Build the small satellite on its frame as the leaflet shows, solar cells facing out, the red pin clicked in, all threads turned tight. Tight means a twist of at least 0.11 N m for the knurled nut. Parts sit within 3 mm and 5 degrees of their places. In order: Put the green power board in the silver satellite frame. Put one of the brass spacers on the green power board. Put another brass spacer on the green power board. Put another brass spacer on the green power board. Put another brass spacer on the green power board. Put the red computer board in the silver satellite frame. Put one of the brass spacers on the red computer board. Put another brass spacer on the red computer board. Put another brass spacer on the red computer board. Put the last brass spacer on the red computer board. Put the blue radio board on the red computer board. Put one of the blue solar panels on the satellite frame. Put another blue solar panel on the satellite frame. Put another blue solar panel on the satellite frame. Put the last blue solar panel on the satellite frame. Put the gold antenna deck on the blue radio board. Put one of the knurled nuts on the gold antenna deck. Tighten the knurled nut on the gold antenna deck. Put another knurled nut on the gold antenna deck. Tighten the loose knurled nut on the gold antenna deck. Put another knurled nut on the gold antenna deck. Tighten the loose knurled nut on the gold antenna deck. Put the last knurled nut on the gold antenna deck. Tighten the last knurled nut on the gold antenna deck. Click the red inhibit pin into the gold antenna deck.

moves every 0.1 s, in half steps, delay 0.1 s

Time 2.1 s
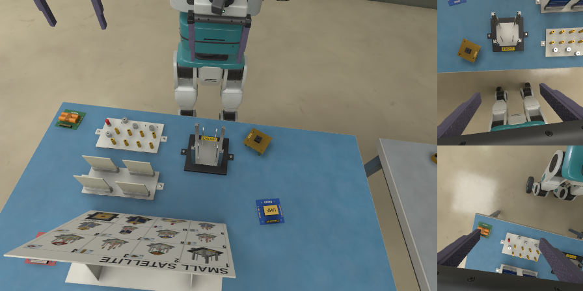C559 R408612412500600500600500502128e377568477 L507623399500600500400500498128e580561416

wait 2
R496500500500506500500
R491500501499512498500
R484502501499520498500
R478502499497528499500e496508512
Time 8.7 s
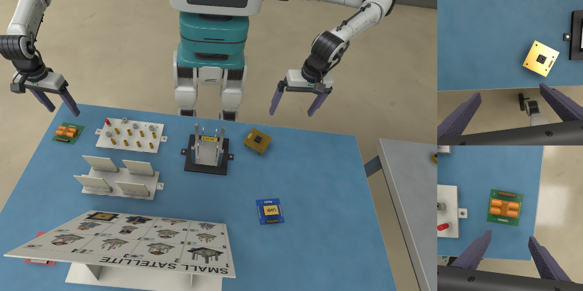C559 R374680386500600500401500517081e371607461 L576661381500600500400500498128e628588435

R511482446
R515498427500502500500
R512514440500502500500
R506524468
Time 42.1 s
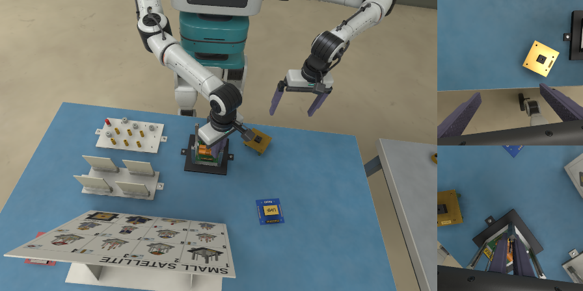C559 R512677345500600501423500436011e464608403 L576661381500600500400500498128e628588435

R500526500
R500518500
R500508500
R500502500
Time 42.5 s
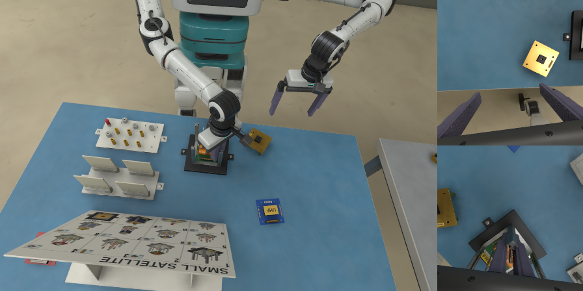C559 R512681345500600500423500436011e464610403 L576661381500600500400500498128e628588435

hold
hold
R500500500500500500510
R500500500500500500505
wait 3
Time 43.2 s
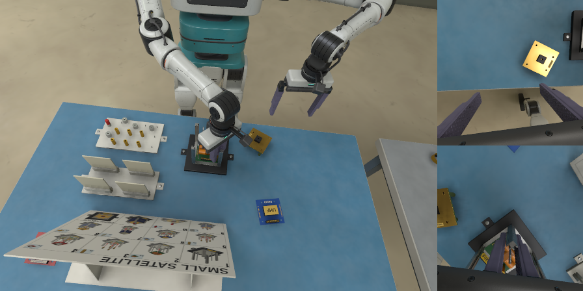C559 R512681345500600500423500436021e464610403 L576661381500600500400500498128e628588435

hold
hold
hold
R500486500
R500468500
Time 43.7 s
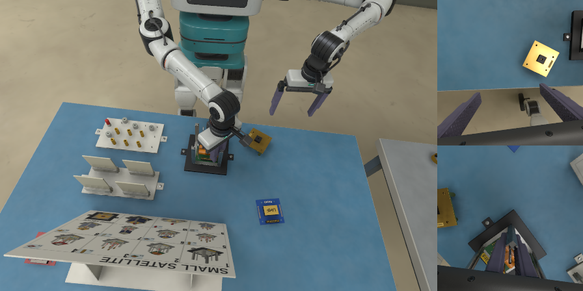C559 R512680345500600500423500436016e464610403 L576661381500600500400500498128e628588435

R500444500
R500426500
R500414500
R496414500500502500500
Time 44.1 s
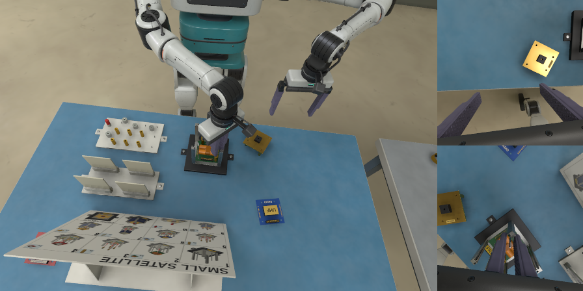C559 R512665345500600500423500436016e464602403 L576661381500600500400500498128e628588435

R475426506500510500500
R450446510500520500508
R422474516502526499500
R407498518502526499500
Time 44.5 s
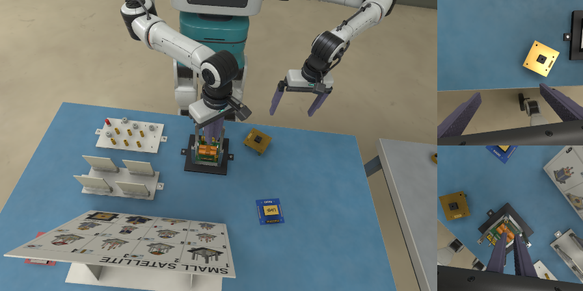C559 R502653347500600500416500446019e450597401 L576661381500600500400500498128e628588435

R401516520500526500500
R401524520501524502500
R401528520503522501500
R404532520503522501500
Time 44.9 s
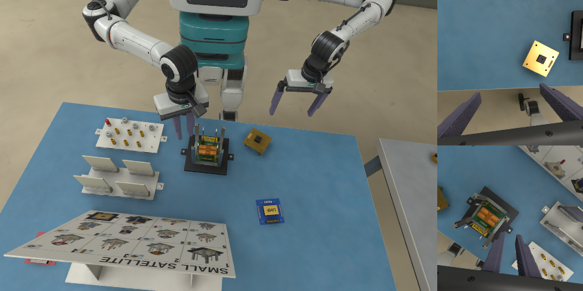C559 R480657351500600500407500463024e427602403 L576661381500600500400500498128e628588435

R406536519502522499500
R407540518500522500500
R409542517501524502500
R412544518501524502500
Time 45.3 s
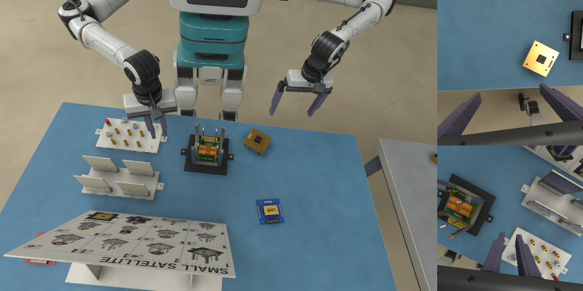C559 R460666356500600500402500479024e409607411 L576661381500600500400500498128e628588435

R416548517500522500500
R425550516500522500500
R450540510500518500500
R474528504500512500500
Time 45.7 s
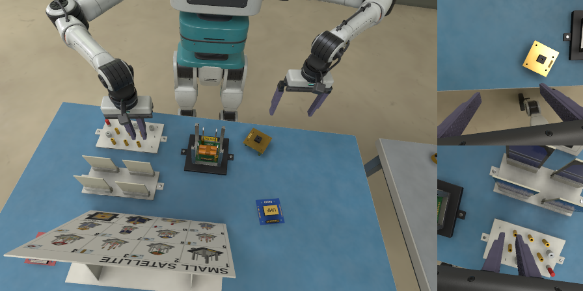C559 R444675359500600499400500495024e398611419 L576661381500600500400500498128e628588435

R491514501501506502500
R496504500
R500500500500500500500
hold
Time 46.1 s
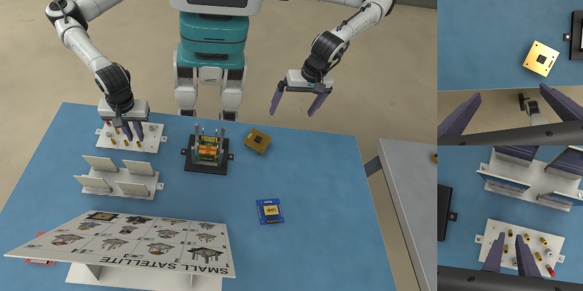C559 R443677359500600500400500498024e398612419 L576661381500600500400500498128e628588435

R500502500
R500512500
R498524501
R498530501
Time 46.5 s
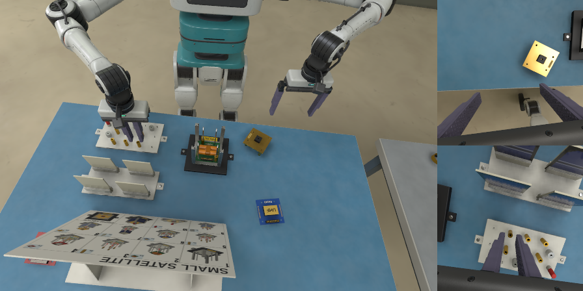C559 R443680359500600500400500498024e397613419 L576661381500600500400500498128e628588435

R499528498
R499522498
R500516500
R500510500
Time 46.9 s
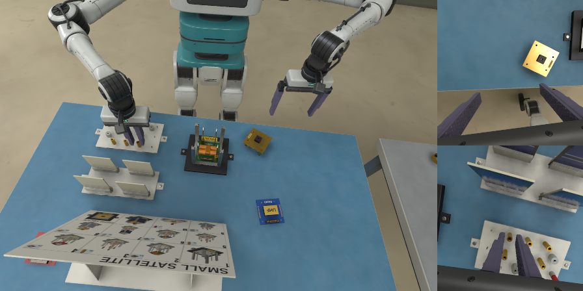C559 R443685359500600500400500498024e398615419 L576661381500600500400500498128e628588435

hold
hold
R500498500500500500476
hold
hold
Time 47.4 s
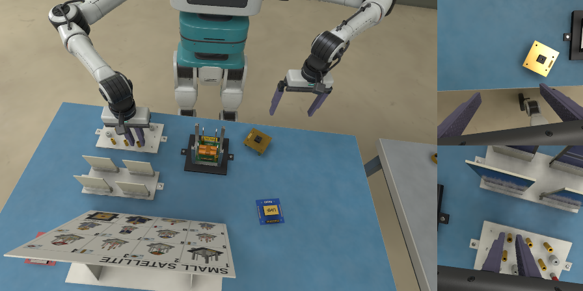C559 R443685359500600500400500498023e398615419 L576661381500600500400500498128e628588435

hold
hold
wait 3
R500486500
R504468500500502500500
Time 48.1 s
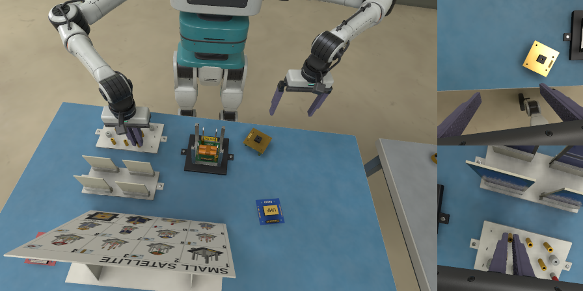C559 R443685359500600500400500498011e398615419 L576661381500600500400500498128e628588435

R522450501500514500500
R544440503502524499500
R568434502500530500500
R582438503500532500500
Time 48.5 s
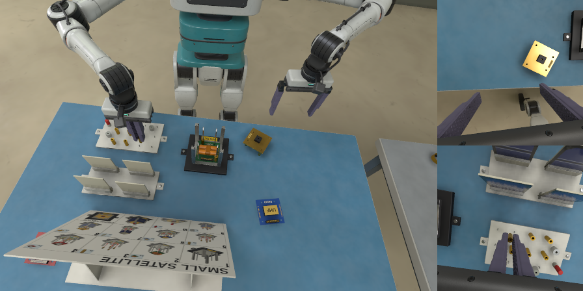C559 R449674359501600500401501511011e402610416 L576661381500600500400500498128e628588435

R589442503500530500500
R591446502500530500500
R594450502500530500500
R596454503502530499500
